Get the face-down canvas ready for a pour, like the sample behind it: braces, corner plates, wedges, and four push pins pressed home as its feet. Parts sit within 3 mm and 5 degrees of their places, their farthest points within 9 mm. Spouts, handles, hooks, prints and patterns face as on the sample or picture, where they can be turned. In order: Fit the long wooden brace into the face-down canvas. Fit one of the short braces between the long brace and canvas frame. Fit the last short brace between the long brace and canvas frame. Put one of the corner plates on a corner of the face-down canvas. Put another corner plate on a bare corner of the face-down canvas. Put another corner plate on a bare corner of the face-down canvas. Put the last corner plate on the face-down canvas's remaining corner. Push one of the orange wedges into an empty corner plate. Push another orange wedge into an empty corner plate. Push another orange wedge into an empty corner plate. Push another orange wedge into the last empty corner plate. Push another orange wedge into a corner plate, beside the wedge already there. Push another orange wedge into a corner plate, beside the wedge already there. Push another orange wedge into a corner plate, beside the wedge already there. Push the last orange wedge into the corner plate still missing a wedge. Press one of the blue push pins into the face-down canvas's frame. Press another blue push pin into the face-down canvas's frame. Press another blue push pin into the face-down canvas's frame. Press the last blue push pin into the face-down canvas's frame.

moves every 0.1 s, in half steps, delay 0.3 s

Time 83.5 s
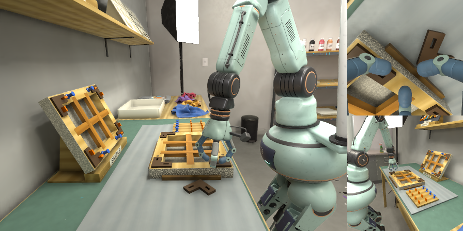C515 R527581398485599494405484472039t500472633i523513632m477513632e574448432

R496528497
R500518500
hold
hold
hold
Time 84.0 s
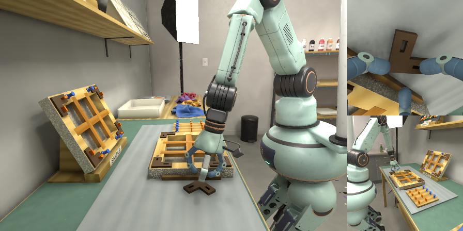C515 R518588391475597492408474470042t500471632i525514632m475514632e568454426

R500510500
R500520500
R500524500500498500500
R500522500
R500514500
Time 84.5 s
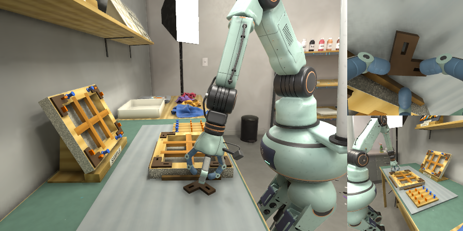C515 R518589391475597492408474470042t500471632i525514632m475514632e567454426

R497504499
R491500495
R483500492
R480500490
R477500489
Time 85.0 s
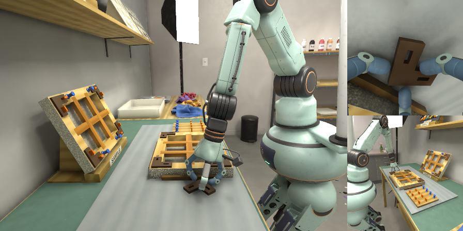C515 R518594391475597492409474469042t500471632i525514632m475514632e564457424

R477500489
R481500491
R491492495
R500486500
R503482501
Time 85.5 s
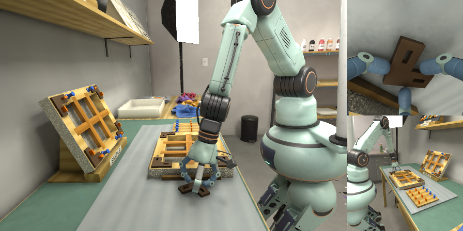C515 R513594388475597492409474469042t500471632i525514632m475514632e562459423

R504484503
R503490501
hold
hold
R500490500
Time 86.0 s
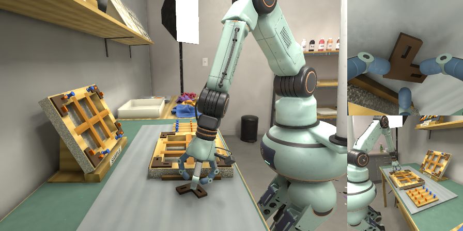C515 R512590388475597492409474469042t500471632i525514632m475514632e564458424

R500478500500502500500
R500472504500510500500
R500474509500520500500
R500490509500522500500
R501506506500518500500
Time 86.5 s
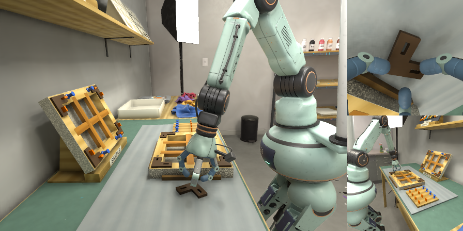C515 R512587388475597492408474470042t500471632i525514632m475514632e566455426

R499518503500510500500
R500522500
R500516500
hold
hold
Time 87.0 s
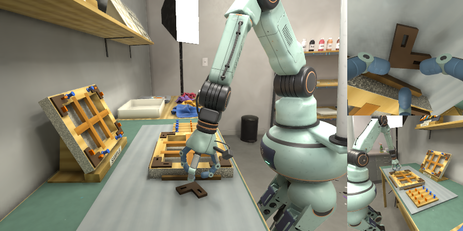C515 R512586390474597496405474484042t500471632i525514632m475514632e566455425

hold
R500510500
R500520500
R500524500
R500524500500498500500
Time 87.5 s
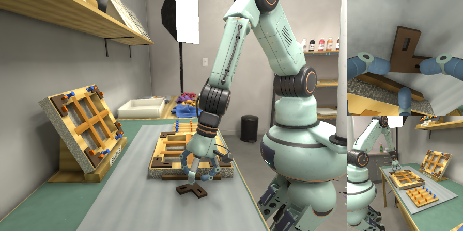C515 R512589390474597496405474484042t500471632i525514632m475514632e565457424

R498514501
R497504499
R494500496
R488500492
R485500492
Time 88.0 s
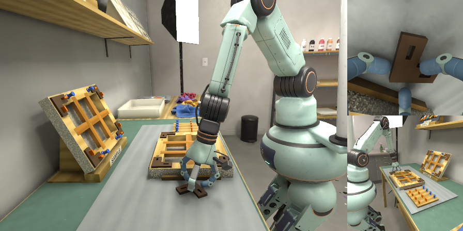C515 R512594390474597496405474483042t500471632i525514632m475514632e562460423

R486498493
R492492497
R500486500
R504484503
R504484503
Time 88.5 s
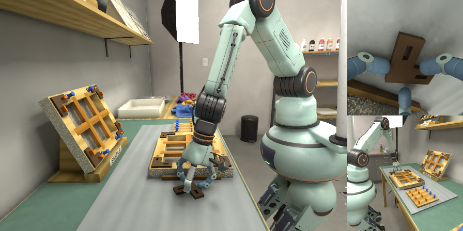C515 R509593388474597496405474483042t500471632i525514632m475514632e561461422

R503490501
hold
hold
R500490500
R500480500
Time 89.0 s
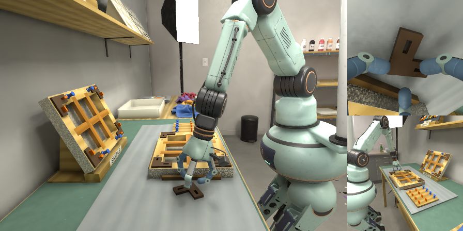C515 R509590389474597496405474483042t500471632i525514632m475514632e563458423

R498480501501502493500
R496488502503506483500
R496498502504508471500
R496506502505508463500
R497510499503506472500
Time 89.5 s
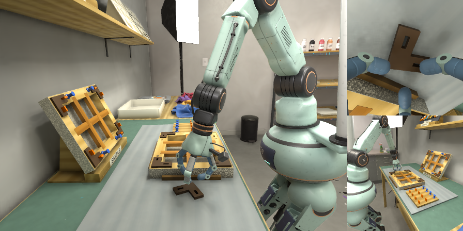C515 R509586389480598497403480485042t500471632i525514632m475514632e564457425

R499512498502504486500
R501508502
R501504502499500498500
hold
R500500500
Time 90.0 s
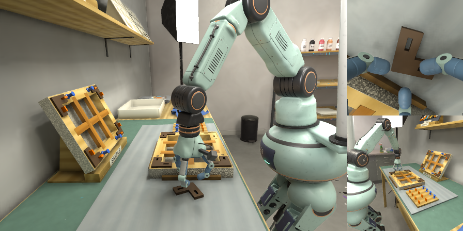C515 R509589389500600501401500489042t500471632i525514632m475514632e558463423

R500502500
R500514500
R498526501
R497532499
R499530498
R500518500
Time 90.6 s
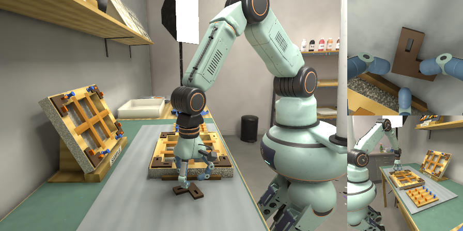C515 R509591389500600500401500489042t500471632i525514632m475514632e557465423

hold
hold
hold
Rt500506500i496498500m504498500
hold
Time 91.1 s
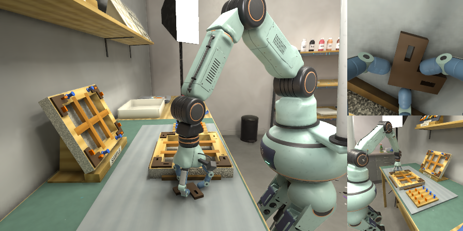C515 R509596389500600500401500489042t500471632i525514632m475514632e555467422

Rt500505500i496498500m504498500
Rt500499499i499499499m501500499
Rt500501499i496497498m504498498
Rt500503498i494496497m505497497
Ri495497497
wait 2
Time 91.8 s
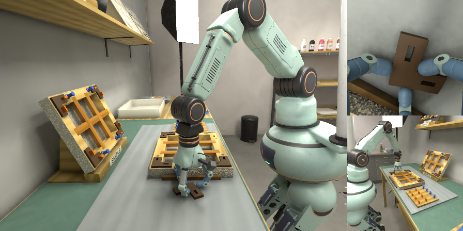C515 R509596389500600500401500489035t500475632i522513632m478513632e555467422

R500484500
R502468504
R508452518500502500500
R516446539500504500500
R522450562500508500500
R530460583500510500500
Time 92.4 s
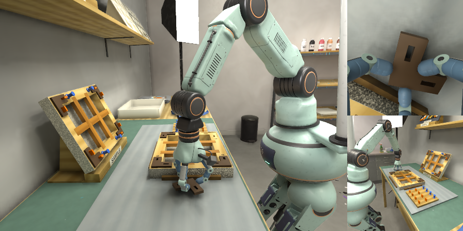C515 R510589391500600500401500490035t500475632i522513632m478512632e558463424

R533470590502512499500
R533476595502512499500
R533484595502512499500
R536488596502512499500
R537490598502512499500
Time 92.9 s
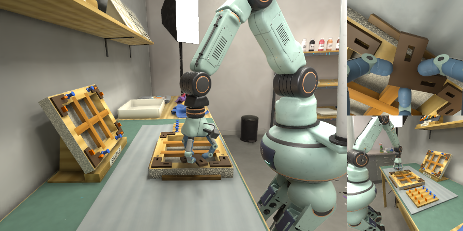C515 R517580410499600500400499498035t500475632i522513632m478512632e566452435

R537492598499512498500
R536494596500512500500
R534496597502514499500
R534498597502512499500
R535500599502512499500
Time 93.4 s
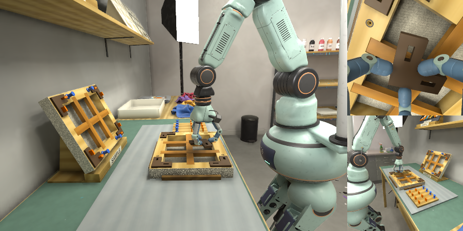C515 R527577439499600499401499511035t500475632i522513632m478512632e577443450

R537504598502512499500
R536506596502512499500
R533510595502512499500i495496497
R532514593502512499500
R529520581502512499500
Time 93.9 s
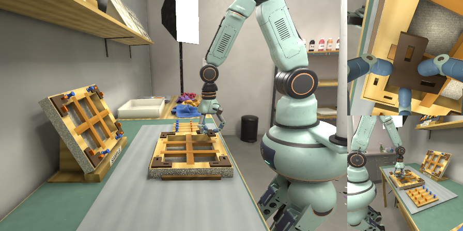C515 R537577463500600499402500521035t500475632i522513632m478512632e581440458

R522524567502508499500
R513528538502504499500
R505528515
hold
R500506500
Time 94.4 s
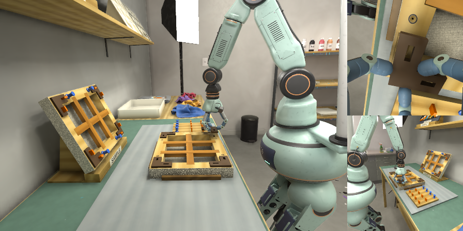C515 R544583485500600499405500531035t500475633i522513632m478512632e579442469

hold
hold
R498502501
R498506501499502498500
R500508500497502499500
